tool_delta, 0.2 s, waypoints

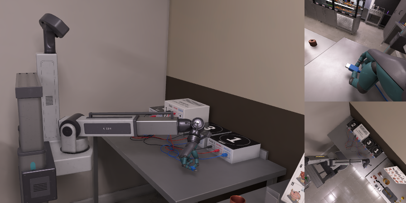R 216 655 1301, 26 92 -30, -84 6 -53, 0, tips 17 35 104, 19 61 104, 7 32 76, -8 29 69, -16 30 60. Base. Camera 683, 1 24 97, 100 -3 0

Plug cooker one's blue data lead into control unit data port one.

R438477440511499476500t502508495i501490494m500499495r500500495l500501498 B500500500
